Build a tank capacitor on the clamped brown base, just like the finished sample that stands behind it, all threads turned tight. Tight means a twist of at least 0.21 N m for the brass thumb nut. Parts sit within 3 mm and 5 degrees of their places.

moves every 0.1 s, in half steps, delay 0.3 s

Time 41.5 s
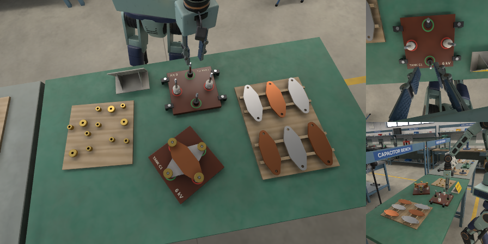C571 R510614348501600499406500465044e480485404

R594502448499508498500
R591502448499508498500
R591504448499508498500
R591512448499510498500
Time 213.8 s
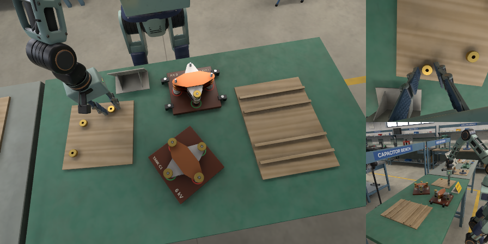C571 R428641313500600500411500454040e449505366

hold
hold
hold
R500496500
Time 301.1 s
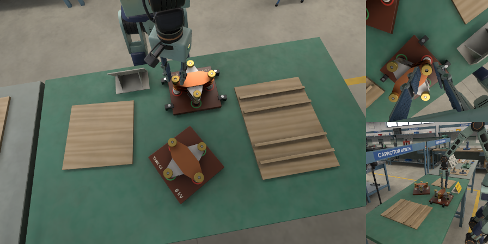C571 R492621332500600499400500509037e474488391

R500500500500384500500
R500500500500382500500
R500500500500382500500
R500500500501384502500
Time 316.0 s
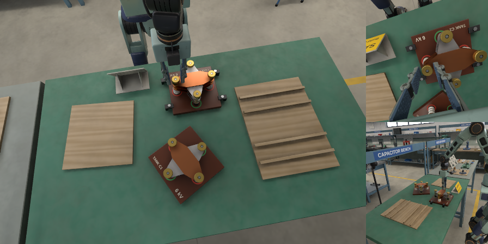C571 R492622332500600499598500520037e496491396

R500498500500384500500
R500498500501382502500
R500500500501382502500
R502500499500384500500
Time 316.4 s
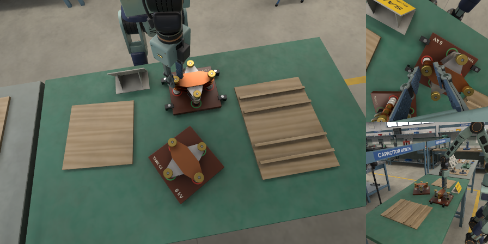C571 R492622332500600499551501586037e489490394

R500500500500384500500
R498500501500386500500
R500500500500384500500
R500500500500382500500
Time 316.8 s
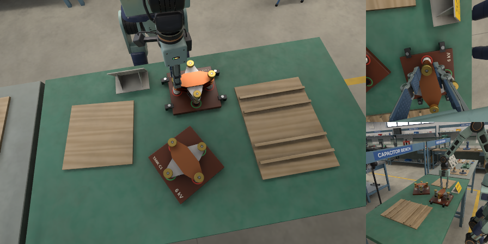C571 R492622332500600499455501589037e481488392

R500500500501382502500
R500498500501384502500
R502498499500386500500
R500500500500384500500
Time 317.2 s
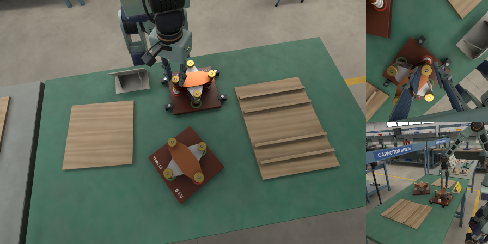C571 R492622332500600499405501531037e477488391

R500500500500384500500
R500500500500382500500
R500500500501384502500
R500500500501386502500
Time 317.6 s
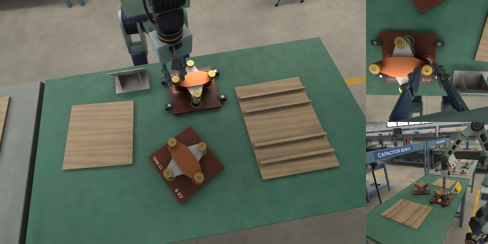C571 R492622332500600499415499447037e472488389

R500500500500384500500
R498500501500386500500
R500500500500384500500
R502500499500384500500
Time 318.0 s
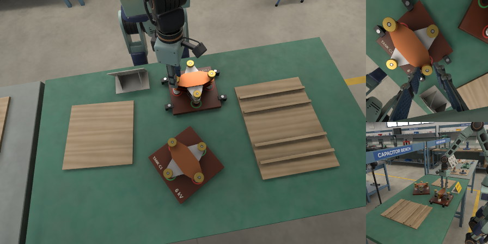C571 R492622332500600499500499400037e465488387

R500500500500384500500
R500500500500386500500
R500500500500384500500
R500500500500384500500e473508491
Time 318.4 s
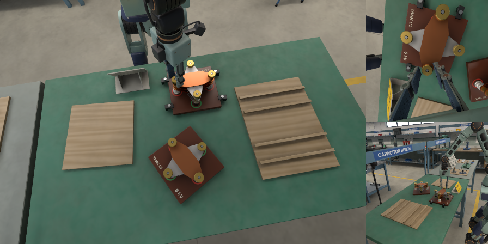C571 R492622332500600499577499437037e458490385

R500500500500384500500
R500500500500412500500e467512490
R499500498500458500500
R500500500
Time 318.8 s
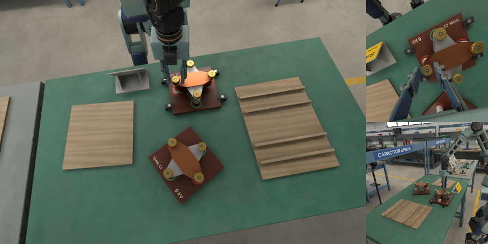C571 R492622332500600499600500509037e453491383

hold
hold
R500500500500500500463
hold
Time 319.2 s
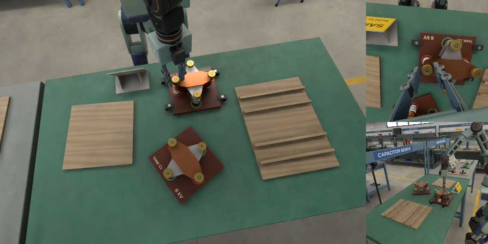C571 R492622332500600499588500548037e449493382

hold
hold
hold
hold
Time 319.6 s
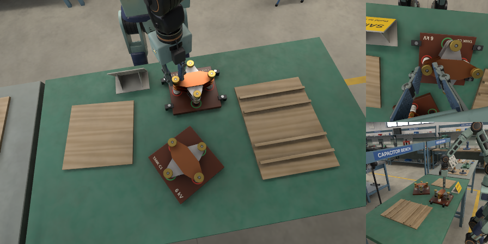C571 R492622332500600499588500548027e449493382

R500500500500526500500
R500500500500572500500
R500502500500604500500
R500502500500612500500
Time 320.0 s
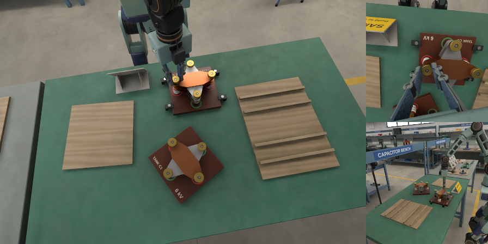C571 R492622332500600499589500546027e450492382

R500502500500614500500
R500502500500612500500
R500502500500614500500
R498502501500612500500
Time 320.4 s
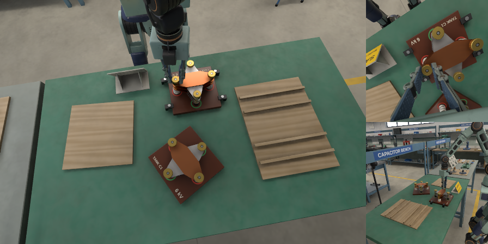C571 R492622332501600499596499472027e457490385

R498502501500614500500
R498502501502614499500
R498502501502614499500
R498502501500612500500
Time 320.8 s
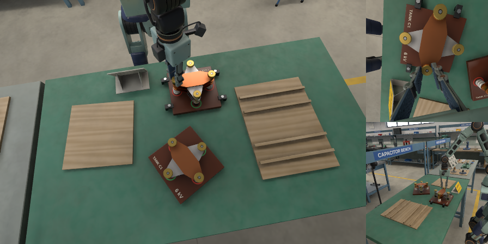C571 R492622332500600499541499409026e463489387

R500502503501614502500
R500502503501612502500
R500504503500614500500
R500504503502614499500
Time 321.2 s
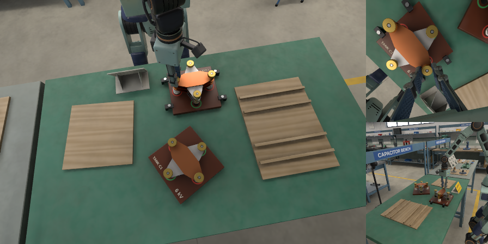C571 R492622332501600499457499410026e469488389

R500504503502612499500
R500504503500612500500
R500504503500614500500
R500504503502612499500
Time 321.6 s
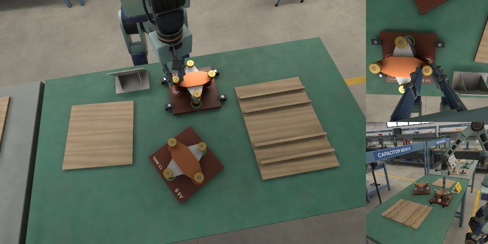C571 R492622332501600499407500464026e473488390

R500504503502612499500
R501504504502612499500
R501504504500614500500
R501504504500614500500
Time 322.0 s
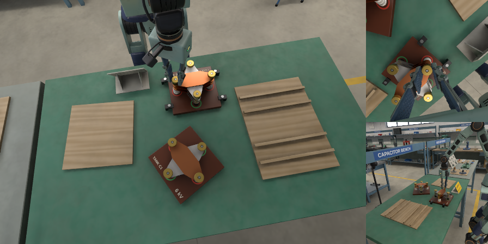C571 R492622332500600499418501557026e479488392

R501504502500614500500
R501504502502612499500
R501504502502614499500
R501504502500614500500
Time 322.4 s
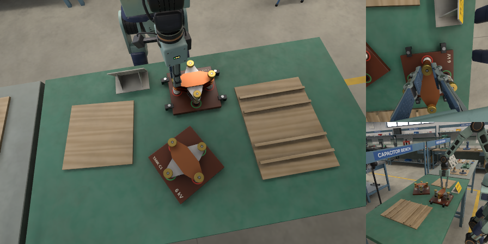C571 R492622332500600499479501598026e483489393

R501504502500616500500
R500504503500614500500
R500504503500590500500
R501504502500546500500
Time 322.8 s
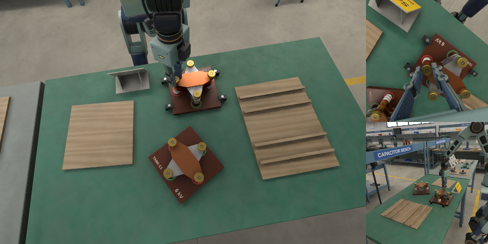C571 R492622332501600499560501580026e490490394

hold
hold
R500502500500510500500
R500502500500518500500
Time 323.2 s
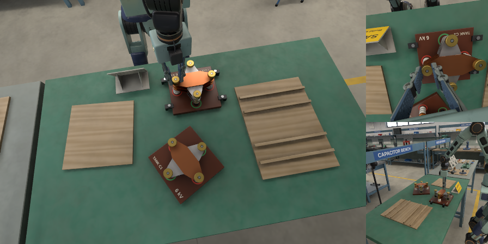C571 R492622332501600499596500529026e495491396

R500502500500522500500
R500502500500524500500
hold
R500502500501508502500
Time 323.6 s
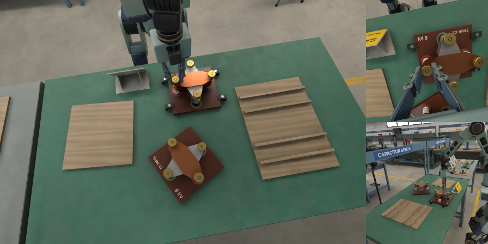C571 R492622332501600499598500522026e495491396

hold
hold
R500502500500504500511
hold
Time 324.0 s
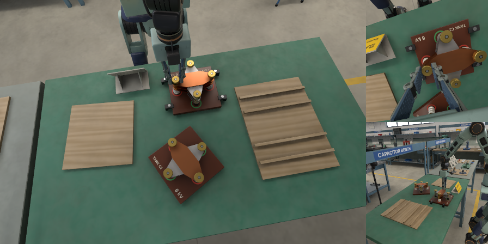C571 R492622332500600499599500514026e496492396

hold
R500500500500500500500
hold
hold
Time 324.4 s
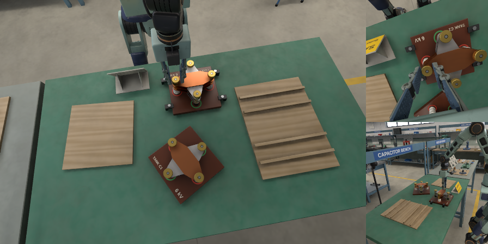C571 R492623332500600499599500513037e496492396

R500488500500484500500
R500472500500466500500
R500452500500442500500
R500438500501422502533
R502430499501412502500
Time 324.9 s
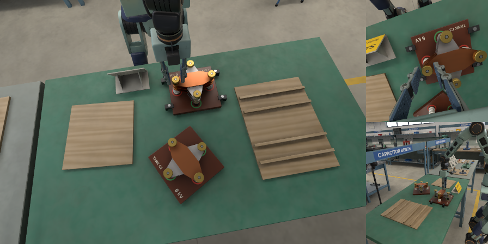C571 R492621332500600499598500521038e494490398

R502430499500412500500
R500432500500416500500
R500438500501424502500
R500456500501444502500
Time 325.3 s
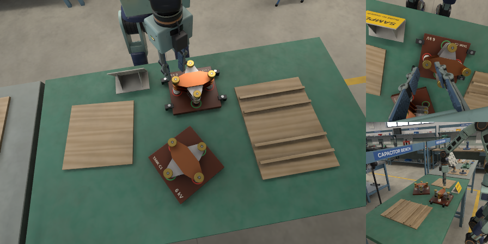C571 R492607332500600499569501572055e484484404

R500474500502466499500
R500488500502484499500
hold
hold
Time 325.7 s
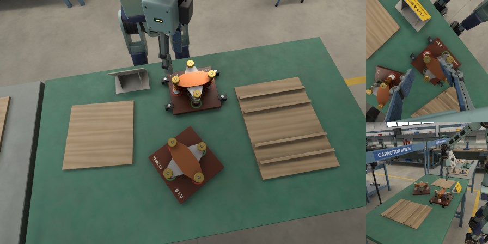C571 R492595332500600499526501596071e478482409

hold
hold
hold
hold
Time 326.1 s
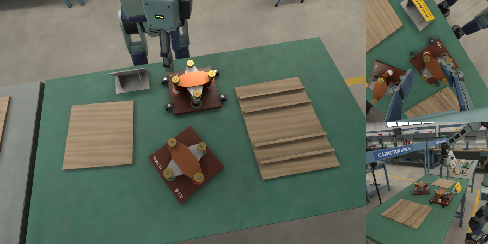C571 R492594332501600499522501598071e478482409

hold
hold
hold
hold
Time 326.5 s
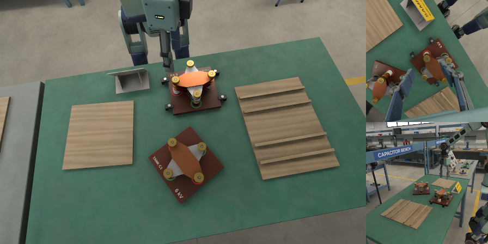C571 R492594332501600499522501598071e478482409

hold
hold
hold
hold
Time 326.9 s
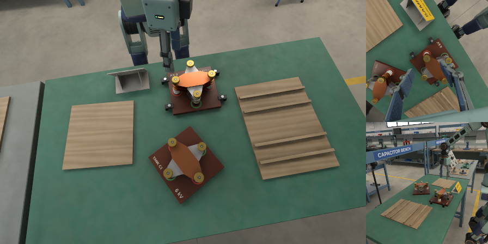C571 R492594332501600499522501597071e478482409

done
